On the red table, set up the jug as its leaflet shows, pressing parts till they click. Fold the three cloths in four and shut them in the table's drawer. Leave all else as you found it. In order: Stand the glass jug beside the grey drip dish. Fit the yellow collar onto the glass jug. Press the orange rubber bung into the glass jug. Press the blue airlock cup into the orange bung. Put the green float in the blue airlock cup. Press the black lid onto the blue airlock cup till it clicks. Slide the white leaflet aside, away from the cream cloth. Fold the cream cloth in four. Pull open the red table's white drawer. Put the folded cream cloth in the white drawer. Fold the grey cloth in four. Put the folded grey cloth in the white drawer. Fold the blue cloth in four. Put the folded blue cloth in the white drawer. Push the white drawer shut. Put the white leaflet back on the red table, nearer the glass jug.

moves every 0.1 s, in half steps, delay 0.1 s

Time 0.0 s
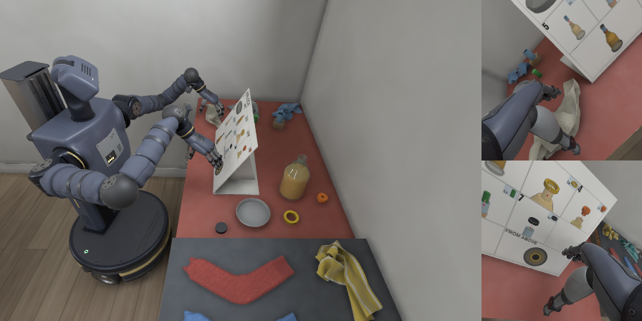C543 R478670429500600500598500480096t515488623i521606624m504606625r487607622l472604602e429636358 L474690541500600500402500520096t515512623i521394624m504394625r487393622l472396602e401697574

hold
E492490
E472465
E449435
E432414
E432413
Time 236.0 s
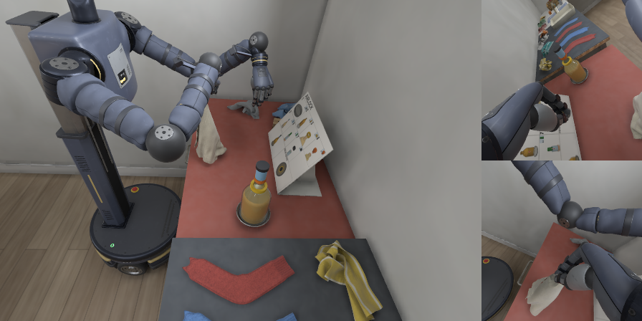C543 R472627468483598502505499600000t514541625i519550625m506549627r490543556l478542551e462600369 L525627470500600499478501598000t514457624i523450625m506449625r490459561l479460555e464624520

hold
hold
hold
hold
hold
hold
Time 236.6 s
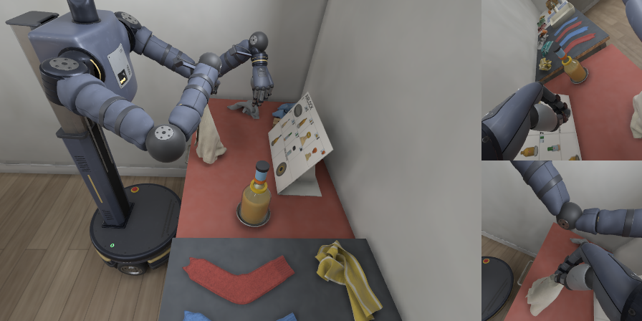C543 R472627468483598502505499600000t514541625i519550625m506549627r490543556l478542551e462600369 L525627470500600500478500598000t514457624i523450625m506449625r490459561l479460555e464624519

hold
hold
hold
R501494498t505537481i500483492m498482488 L500502506498496501500t501498499i501500500m500501500
R503490497501502498500t507545473i498478489m497477484 L502504513495490503500t501507500i501492501m500492500r500500502l500500501
R505488497499502498500t507546471i497478488m497477483 L502506520494488505500t501518500i501482501m500483500r500502503l500500502e494510521
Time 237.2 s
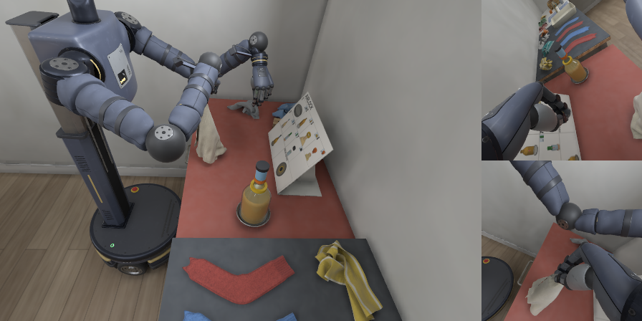C543 R472626468483599502505499600000t515541625i521550625m506548627r490543556l478542551e462600369 L525627471500600498476502597000t514458624i524450625m506448625r490459561l479460555e464624519

R507486498499502498500 L502506520492486506500t500521500i502477501m500480500r500502504e496508528
R507484496 L502506521491486508500i499485499r500501503l500500502e494508534
R508482494501504498500 L501506523491484508500t500507500e491510537
R508482494i492476488 L501508523490482505500r500499501l500500501e490510541
R508482494499504498500m498486490 L501508523489482507500l500500501e489510543
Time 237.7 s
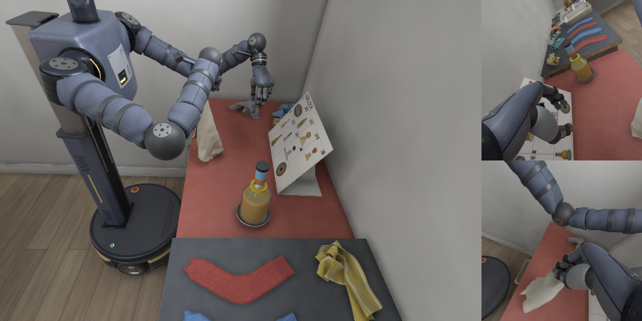C543 R474622467485599502508500600000t518547623i525552626m505540621r490543556l478542551e462597368 L526628477495599491462507592036t515479624i524428625m506428625r490460565l478460558e462627527

R510480495t504540474 L503510526489482507500e487510542
R510480495499504498500 L502510528489480507500l501501501e485510542
R510480495 L502510528487480509500e482516532
R511480493499504498500 L500510527487480509500
R512480493499504496500 L500512527487478509500
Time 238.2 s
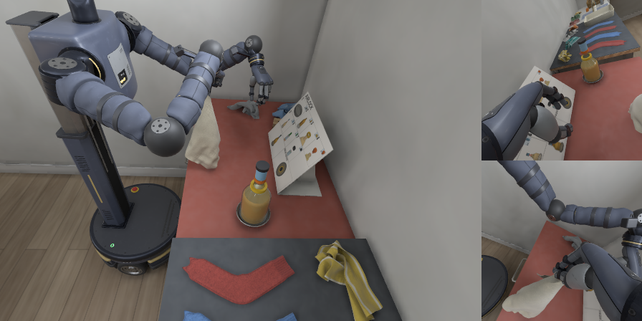C543 R477617465487599501511500599000t518548623i525553626m505540622r490543556l478542551e462594368 L526631483490597478446513583037t515479624i524427625m506427625r490460566l479461559e459630537

R514478494501504496500 L500512527489478509500
R514478494501504498500 L498514527489478509500
R513480491499504498500 L496514526487476509500
R515482492499504498500 L494516525487476509500
R516480495499504496500 L492516525486478510500
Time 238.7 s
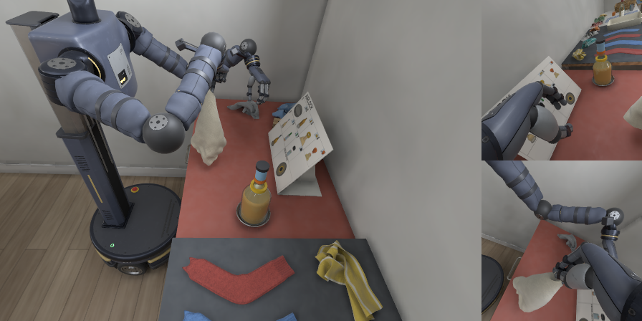C543 R481612463490599501515500599000t518548623i525553626m505540622r490543556l478542551e462591367 L525635490489593465428517567037t515479624i524427625m506427625r490460566l479461559e452637542

R516480495499504496500t504539474 L491516524486476510500
R517482493499504498500 L489516522487476509500
R517484493499504498500 L488518519487476509500
R519484493499504496500 L486520519486476510500
R521486494499504496500 L485520516486478510500
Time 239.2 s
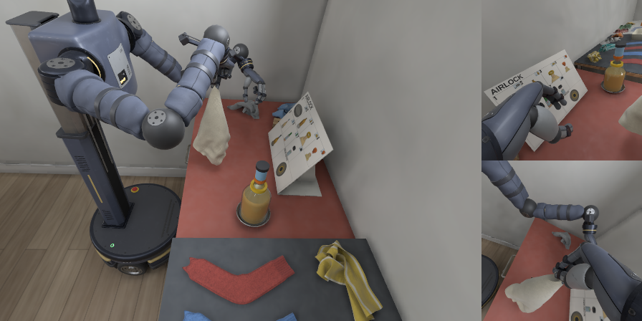C543 R485607461493600501519501598000t518548623i525553626m505540622r490543556l478542551e462588367 L523639495490586451414517547037t515479624i524427625m506427625r490460566l479461559e444645544

R521486494501506498500 L485520516487478509500
R520488496501506498500 L483520514487478509500
R521488494499504498500 L481522513489478509500
R521488494499504496500 L482522511489478509500
R520490496499504496500 L482520511487478509500
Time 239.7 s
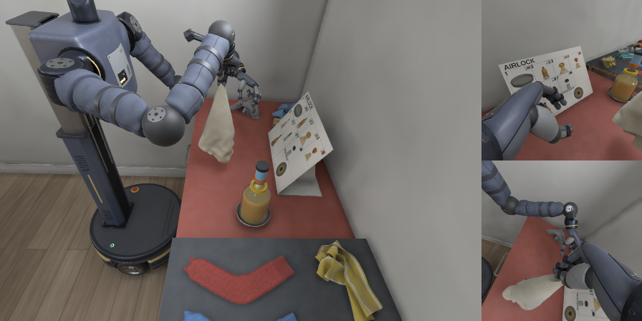C543 R491603460495600501524500597000t518548623i525553627m505540622r490543556l478542551e463586368 L518644499495579439404514526037t515479624i524427625m506427625r490460566l479461559e433653544

R520492496499504498500 L481520509487480509500
R520492496499504498500 L481520509489480509500
R520494496 L481518507489482507500
R520494496501502498500 L483518507489482507500
R518492495501504498500e500490500 L484518505491484508500
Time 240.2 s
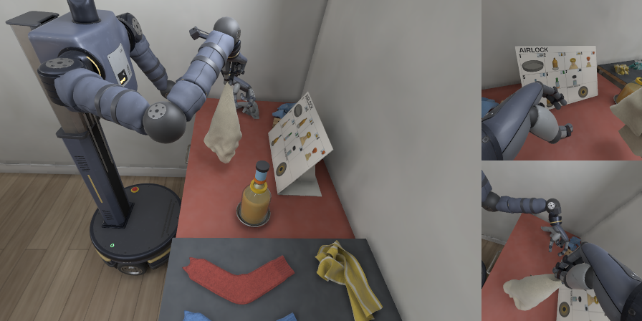C543 R497601459498600500527500596000t518548623i525553627m505540622r490543556l478542551e463585369 L514649501502571430401508506037t515479624i524427625m506427625r490460566l479461559e422659542

R516492495499504498500e498488499 L484516505492484506500e467516484
R516494496499504498500e501492502 L484516505492484506500
R514496496e501500502 L484516505492486506500
R513496498501502498500t505536475m498489492e499496502 L488512505493488504500e476510497
R511498497 L489512503494490505500e480508504
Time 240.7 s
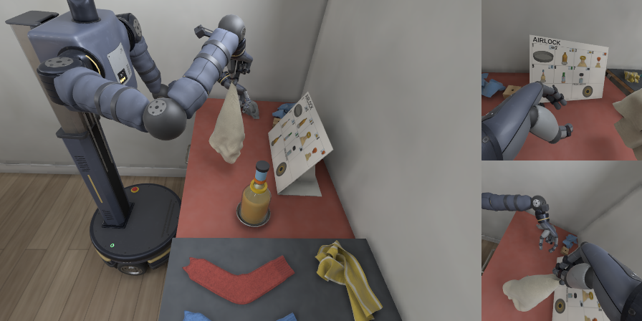C543 R502600457499600500530500595000t516551622i525552626m505538620r490543556l478542551e464583369 L510653503508566425400502491037t515479624i524427625m506427625r490460566l479461559e413663538

R507496498499500498500 L493506502497494503500e488504505
hold
hold
hold
hold
